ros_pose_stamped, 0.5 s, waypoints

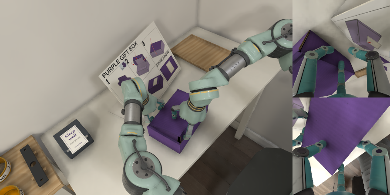R 484 4 104, 22 5 -97, -96 -17 -23, 85, tips 0 -51 147, 44 25 147, -44 25 147. L 644 33 71, 9 -34 -94, 99 8 7, 44, tips 0 30 147, 27 -14 147, -26 -14 147. Base. Camera 210 345 798, 54 -36 -76, -67 -73 -13
right_pose: {position: {x: 0.4843, y: 0.0040, z: 0.1041}, orientation: {x: -0.763, y: 0.636, z: -0.072, w: 0.090}}
right_gripper: {position: 0.0853}
right_thumb: {thumb_x: 0.0000, thumb_y: -0.0514, thumb_z: 0.1469}
right_index: {index_x: 0.0437, index_y: 0.0250, index_z: 0.1466}
right_middle: {middle_x: -0.0437, middle_y: 0.0248, middle_z: 0.1467}
left_pose: {position: {x: 0.6444, y: 0.0329, z: 0.0706}, orientation: {x: 0.672, y: 0.719, z: -0.093, w: 0.152}}
left_gripper: {position: 0.0436}
left_thumb: {thumb_x: 0.0000, thumb_y: 0.0297, thumb_z: 0.1469}
left_index: {index_x: 0.0266, index_y: -0.0145, index_z: 0.1470}
left_middle: {middle_x: -0.0257, middle_y: -0.0143, middle_z: 0.1465}
base: {forward: 0.0000, left: 0.0000, turn_left: 0.000}

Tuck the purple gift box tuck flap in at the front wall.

right_pose: {position: {x: 0.4719, y: 0.0026, z: 0.0904}, orientation: {x: -0.766, y: 0.643, z: 0.006, w: -0.004}}
right_gripper: {position: 0.0837}
right_thumb: {thumb_x: 0.0000, thumb_y: -0.0496, thumb_z: 0.1469}
right_index: {index_x: 0.0435, index_y: 0.0250, index_z: 0.1466}
right_middle: {middle_x: -0.0431, middle_y: 0.0254, middle_z: 0.1466}
left_pose: {position: {x: 0.6445, y: 0.0331, z: 0.0702}, orientation: {x: 0.672, y: 0.719, z: -0.093, w: 0.152}}
left_gripper: {position: 0.0443}
left_thumb: {thumb_x: 0.0000, thumb_y: 0.0296, thumb_z: 0.1470}
left_index: {index_x: 0.0265, index_y: -0.0163, index_z: 0.1469}
left_middle: {middle_x: -0.0263, middle_y: -0.0154, middle_z: 0.1464}
